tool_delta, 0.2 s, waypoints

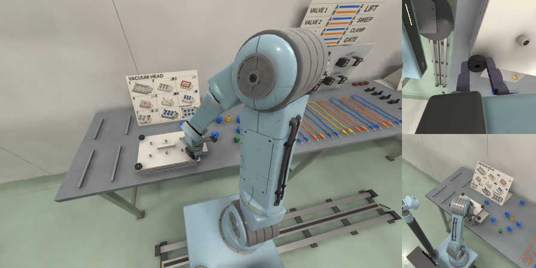R -24 544 337, 0 100 0, -64 0 77, 28. Base. Camera 624, 0 75 66, 100 0 0

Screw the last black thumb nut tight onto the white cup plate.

R506502500500500552490 B500501500
